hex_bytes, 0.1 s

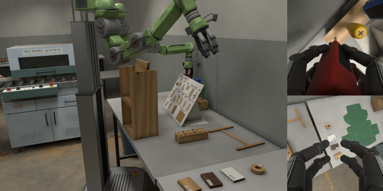R 272 116 1013, 39 87 -32, -5 -33 -94, 21, tips 19 -19 147, 18 19 147, -18 19 147, -18 -18 147. L 352 438 1971, -1 100 2, -44 1 -90, 21, tips 20 17 144, 18 -20 145, -18 -16 144, -18 16 144. Base. Camera 640, -1 28 96, 100 4 0

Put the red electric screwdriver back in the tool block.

7F68087FE800800800D468008008008008008008008008008008008007FA809877800800800F3F800800800800800800800800800800800800800800800
